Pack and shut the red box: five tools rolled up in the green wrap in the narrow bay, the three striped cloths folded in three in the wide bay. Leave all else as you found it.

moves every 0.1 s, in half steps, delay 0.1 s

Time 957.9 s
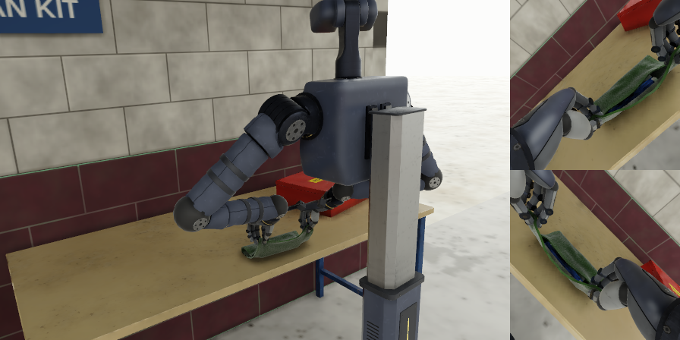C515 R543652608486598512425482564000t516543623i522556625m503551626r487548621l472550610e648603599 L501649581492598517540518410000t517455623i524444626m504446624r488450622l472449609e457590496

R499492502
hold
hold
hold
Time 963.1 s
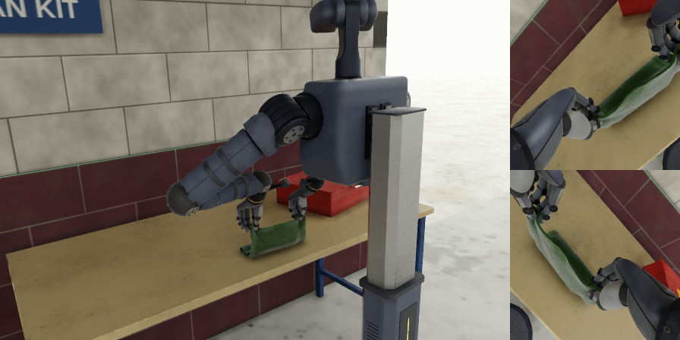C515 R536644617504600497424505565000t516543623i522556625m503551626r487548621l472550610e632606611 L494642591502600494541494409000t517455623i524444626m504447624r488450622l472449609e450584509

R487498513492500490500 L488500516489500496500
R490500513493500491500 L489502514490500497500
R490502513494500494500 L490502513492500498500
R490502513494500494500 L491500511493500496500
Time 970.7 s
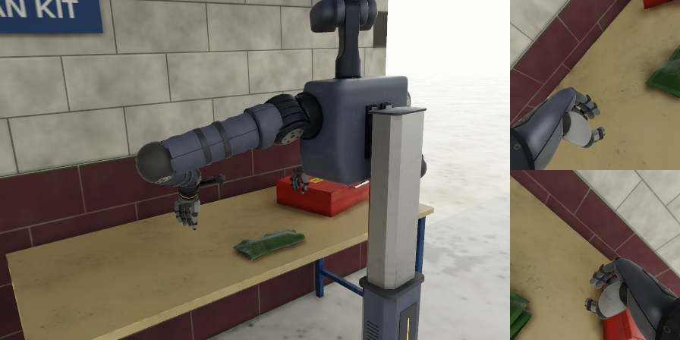C515 R542628659485596523441472576027t514526624i521568625m504568625r487569621l472571610e643598617 L442629573500600499530499405024t515473624i521434625m504434625r488433621l472431609e443550476

R537480515509508508500e536482486 L465482442500504500500
R528486512507506504500e526486488 L473488456
R520492510505504503500 L481494470500502500500
R510496506 L490498485
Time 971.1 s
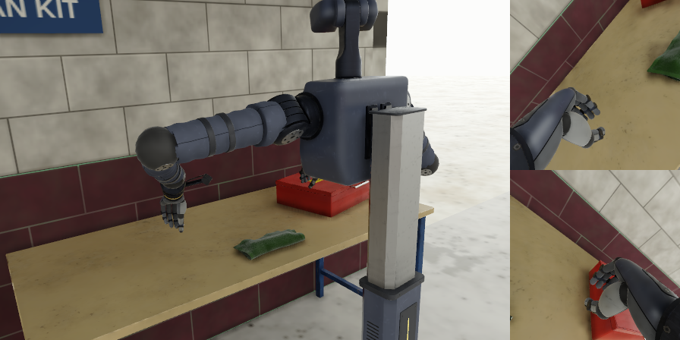C515 R550623663480593531449464578027t514526624i521568625m504568625r487569621l472571610e652594614 L434625561500600499527499404024t515473624i521434625m504434625r488433621l472431609e447541466

R503500502500502500500
R500500500 L500500500
hold
hold
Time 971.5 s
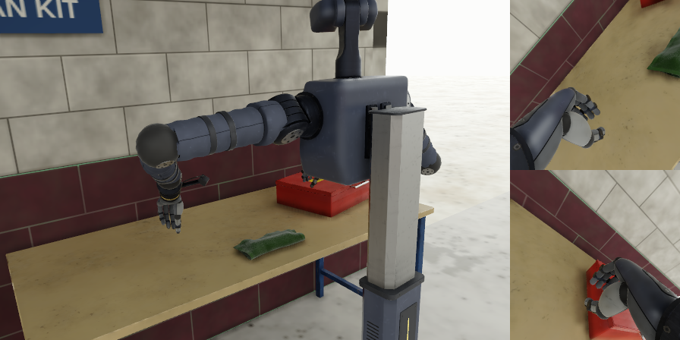C515 R551622664480593532450462578027t514526624i521568625m504568625r487569621l472571610e653594613 L433624559500600499526499403024t515473624i521434625m504434625r488433621l472431609e448540465

B500500503
B500500509
B500500517
B500500525
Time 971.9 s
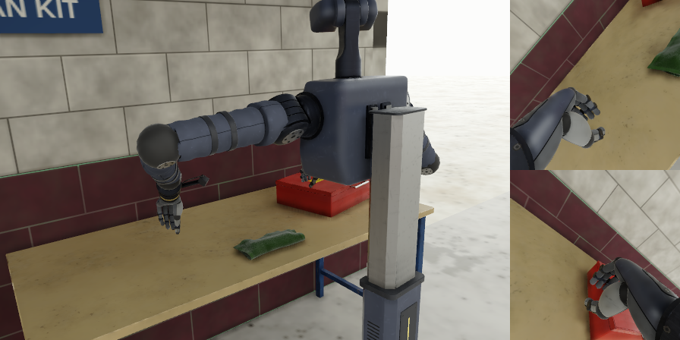C515 R549622663480593532449462577027t514526624i521568625m504568625r487569621l472571610e652594614 L432624556500600499528499404024t515473624i521434625m504434625r488433621l472431609e449540464

R498500499 L499500497 B500500531
B500500537
B500500542
B500500548
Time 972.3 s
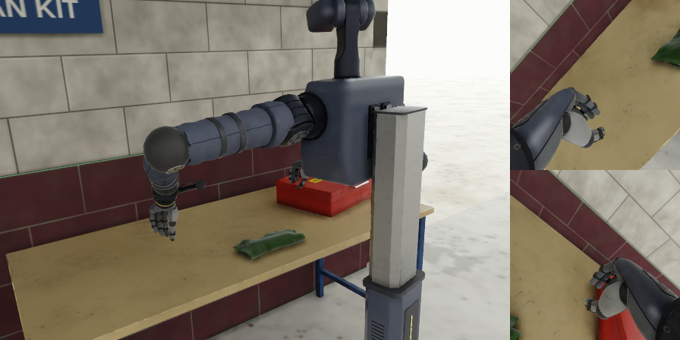C515 R536622660477593530441462572027t514526624i521568625m504568625r487569621l472571610e644594621 L431624542500600499537499407024t515473624i521434625m504434625r488433621l472431609e455539453

R498500499 L501500498 B500500554
B500500559
L499500497 B500500564
B500500568
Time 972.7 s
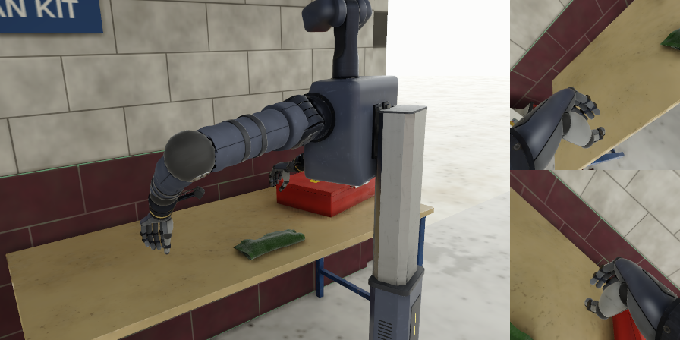C515 R514623652472593525430462561027t514526624i521568625m504568625r487569621l472571610e628594631 L431624518501600499552499415024t515473624i521434625m504434625r488433621l472431609e469539435

R500498500500498500500 B500500572
B500500575
B500500578
B500500580
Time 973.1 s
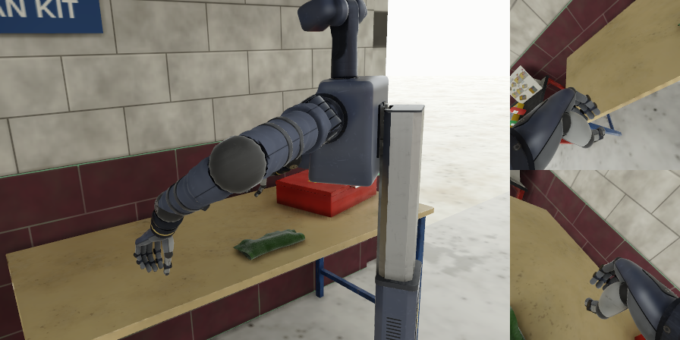C515 R489622636467593518418463543027t514526624i521568625m504568625r487569621l472571610e605594641 L437624487501600499570499428024t515473624i521434625m504434625r488433621l472431609e492539415

B500500582
B500500584
B500500585
B500500585
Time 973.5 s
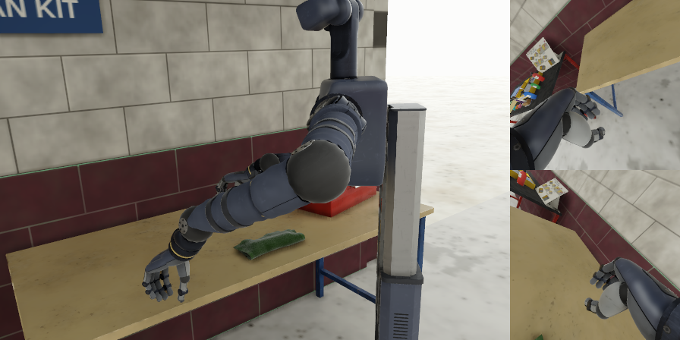C515 R465622612464593509410463522027t514526624i521568625m504568625r487569621l472571610e577594646 L452624454501600499585499448024t515473624i521434625m504434625r488433621l472431609e523539399

B500500584
B500500583
B500500581
B500500579
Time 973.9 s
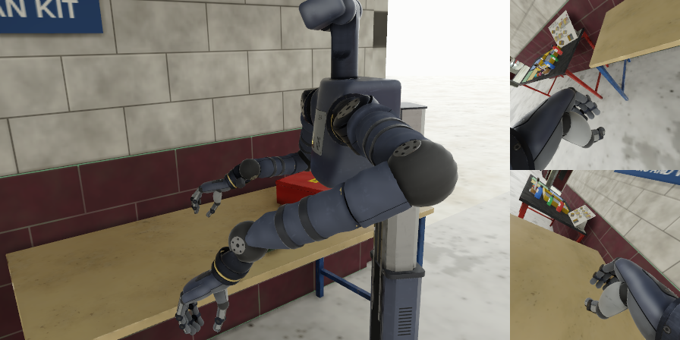C515 R448622583463593500407463498027t514526624i521568625m504568625r487569621l472571610e548594644 L475624427501600500596499471024t515473624i521434625m504434625r488433621l472431609e559539391

B500500577
B500500574
B500500570
B500500565
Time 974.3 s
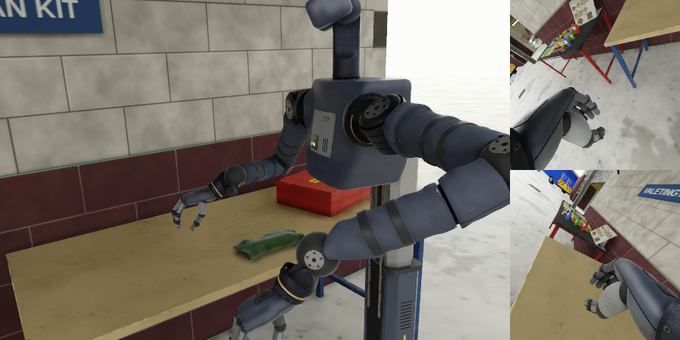C515 R440622553464593491410463477027t514526624i521568625m504568625r487569621l472571610e522594635 L502624407501600500600499494024t515473624i521434625m504434625r488433621l472431609e592539392

B500500560
B500500556
B500500551
B500500545
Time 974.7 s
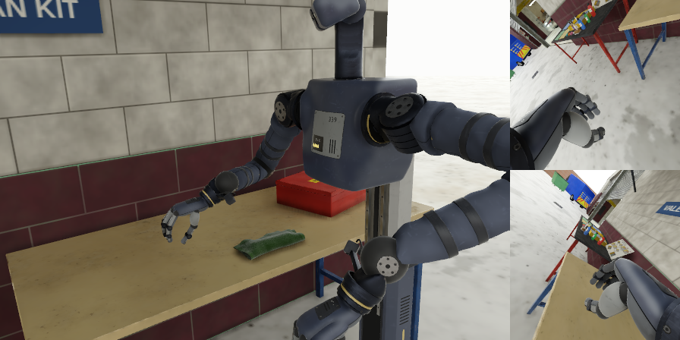C515 R438622528466593485416463461027t514526624i521568625m504568625r487569621l472571610e503594623 L525624397501600500599499512024t515473624i521434625m504434625r488433621l472431609e617539398

B500500538
L499500502 B500500532
R499500502 B500500526
L497500501 B500500519
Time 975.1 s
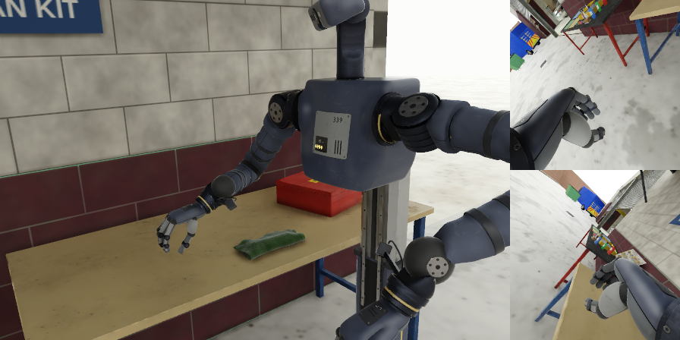C515 R439622513468593481421463452027t514526624i521568625m504568625r487569621l472571610e493594614 L541624392501600500597499523024t515473624i521434625m504434625r488433621l472431609e633539404

R501500503 B500500512
R500500504500502500500 L497498501 B500500505
R499500502
hold
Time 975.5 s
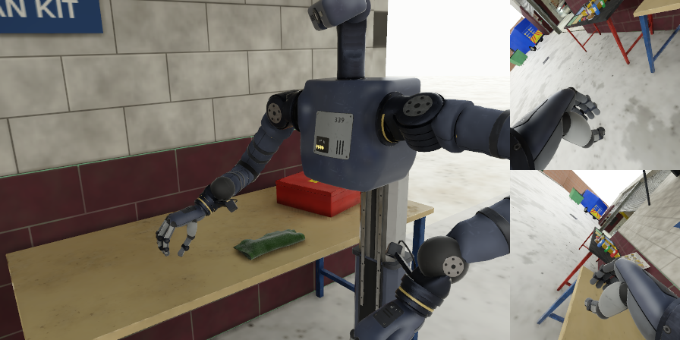C515 R440622510468593480422463450027t514526624i521568625m504568625r487569621l472571610e489593611 L544624391501600500597499526024t515473624i521434625m504434625r488433621l472431609e638540407

hold
hold
hold
B495500499
B483500497
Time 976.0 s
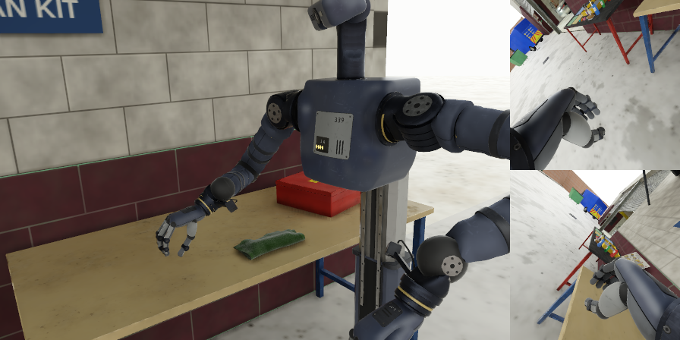C515 R440622510468593481422463450027t514526624i521568625m504568625r487569621l472571610e490594611 L544624392501600500597499526024t515473624i521434625m504434625r488433621l472431609e638540406

B470500494
B458500492
B448500490
B441501488
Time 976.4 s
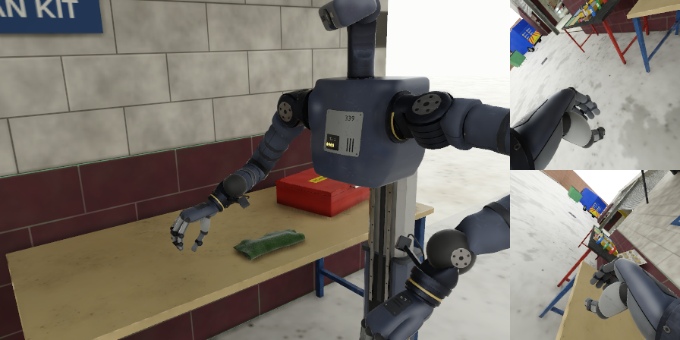C515 R450623521468593481421463451027t514526624i521568625m504568625r487569621l472571610e500594619 L553625401501600500597499524024t515473624i521434625m504434625r488433621l472431609e645540413

B438501487
B439501489
B443501491
B450500491
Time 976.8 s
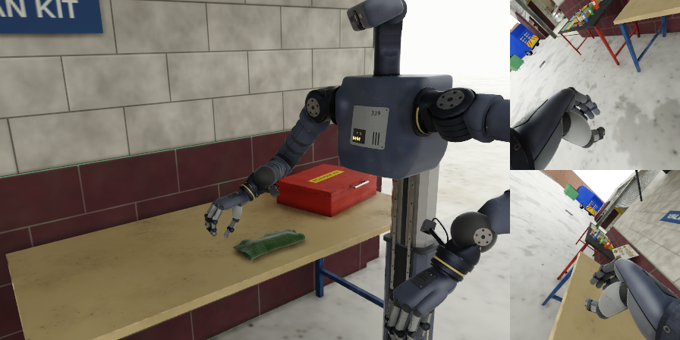C515 R472622542467593482419462455027t514526624i521568625m504568625r487569621l472571610e524594638 L570624418501600500598499521024t515473624i521434625m504434625r488433621l472431609e662540426

B459500493
B471500494
B484500496
hold
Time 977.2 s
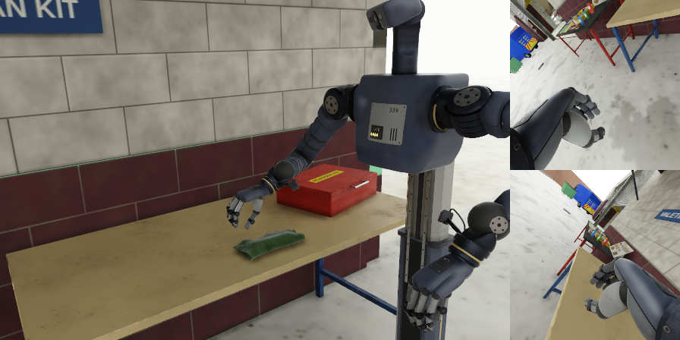C515 R486622554466592483418462456027t514526624i521568625m504568625r487569621l472571610e541594650 L581624428501600500598499519024t515473624i521434625m504434625r488433621l472431609e674540435

hold
hold
hold
hold
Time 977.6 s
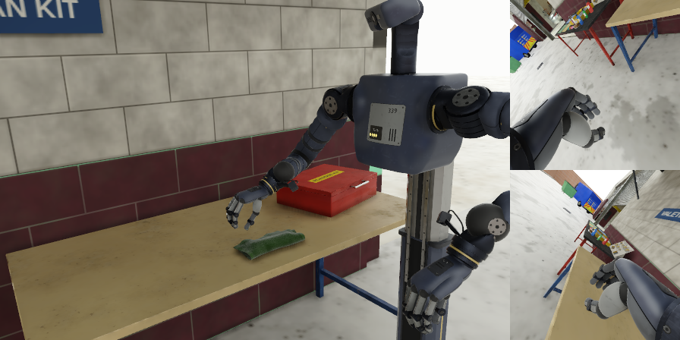C515 R484623553467593483418463456027t514526624i521568625m504568625r487569621l472571610e543594651 L580625427501600500598499519024t515473624i521434625m504434625r488433621l472431609e675540436

B500500499
B500500495
B500500488
B500500478
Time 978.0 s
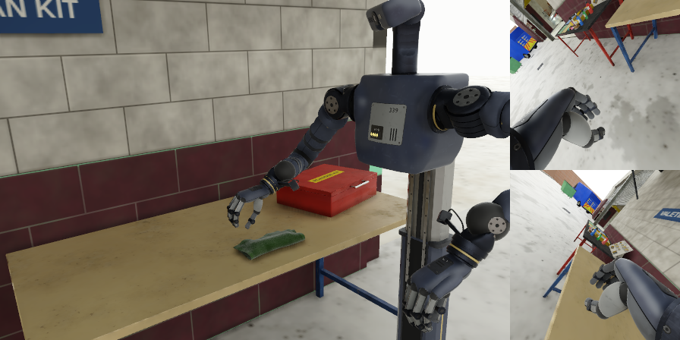C515 R485622555466593483418462457027t514526624i521568625m504568625r487569621l472571610e543594651 L579624428501600500598499518024t515473624i521434625m504434625r488433621l472431609e674540435

L499500502 B500500469
R500500504 B500500460
B500500453
L497500501 B500500446
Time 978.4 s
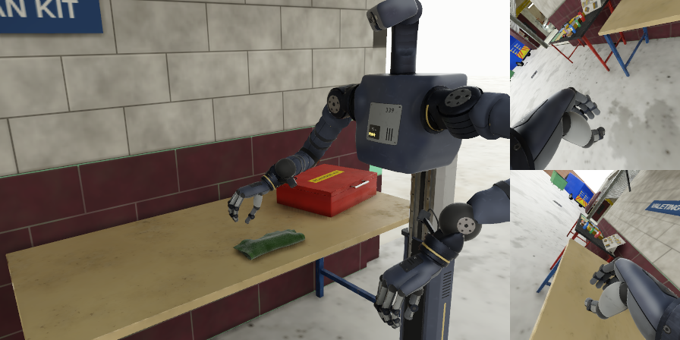C515 R485622569465593487414462466027t514526624i521568625m504568625r487569621l472571610e551594658 L566624433501600500600499508024t515473624i521434625m504434625r488433621l472431609e663540431

L497500501 B500500439
B500500433
R501500503 L499498502 B500500429
B500500425
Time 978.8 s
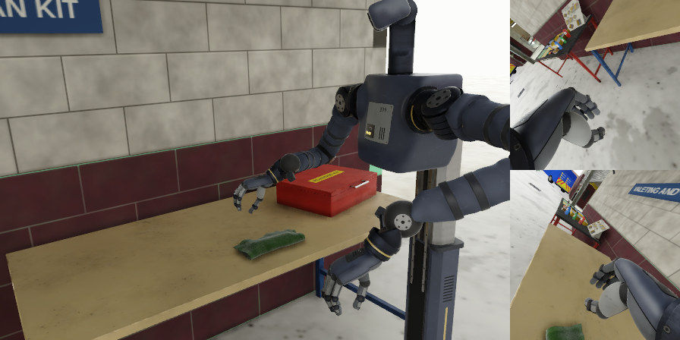C515 R488622594463593494409463482027t514526624i521568625m504568625r487569621l472571610e569594668 L541624445501600500599499489024t515473624i521434625m504434625r488433621l472431609e638540425

B500500422
B500500420
B500500419
B500500418
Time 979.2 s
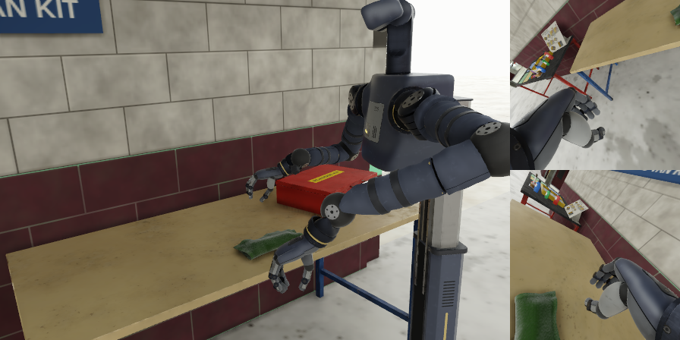C515 R498622624463593503407463505027t514526624i521568625m504568625r487569621l472571610e595593677 L515624467501600500594499466024t515473624i521434625m504434625r488433621l472431609e605540424

B500500419
B500500421
B500500424
B500500428
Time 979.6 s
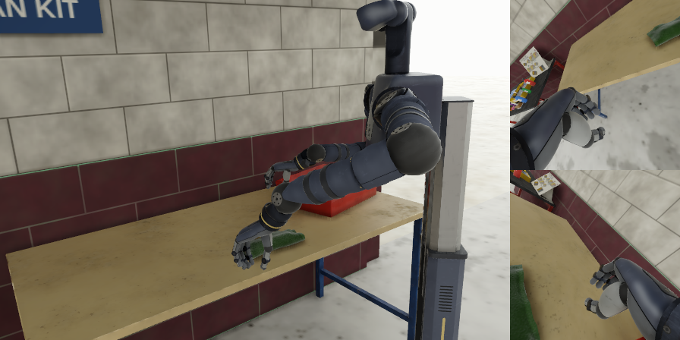C515 R517622652464593511411463527027t514526624i521568625m504568625r487569621l472571610e623593680 L495624495501600499583499444024t515473624i521434625m504434625r488433621l472431609e571540432

B500500433
B500500439
B500500446
L501500498 B500500453
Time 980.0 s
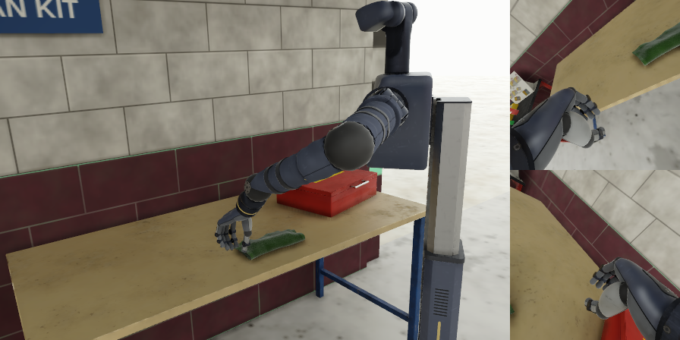C515 R536622670467593518418463544027t514526624i521568625m504568625r487569621l472571610e647593677 L483624521501600499570499429024t515473624i521434625m504434625r488433621l472431609e545540445

R499498497 B500500461
B500500469
B500500477
R498500499 L501500498 B500500486
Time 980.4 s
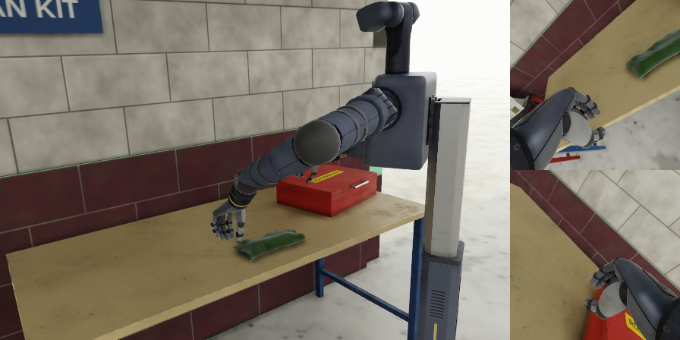C515 R548622679469593522424462553027t514526624i521568625m504568625r487569621l472571610e660593672 L480624536501600499562499421024t515473624i521434625m504434625r488433621l472431609e531540455

L500500496
hold
hold
hold
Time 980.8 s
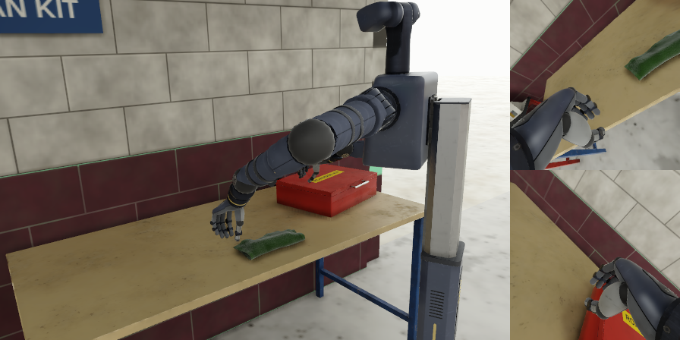C515 R550622680470593522425462554027t514526624i521568625m504568625r487569621l472571610e663594671 L479624538501600499560499420024t515473624i521434625m504434625r488433621l472431609e528540457

hold
R503500502t501501500i500499500m500499500l500499500
R523502509501502503500r500499500
R545502515502502504500
R567504521506504506500
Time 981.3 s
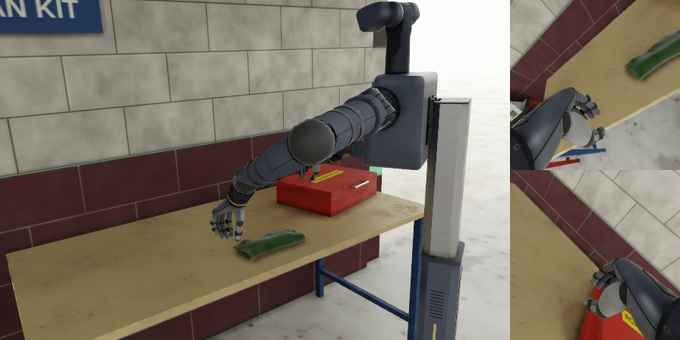C515 R551623680469592523425462554026t515526624i521567625m504567625r487569621l472570610e665592671 L479624538501600499560499420024t515473624i521434625m504434625r488433621l472431609e528540457

R581504527507504509500
R587506531507504509500
R585506529505506508500
R585506529506506506500e577450453
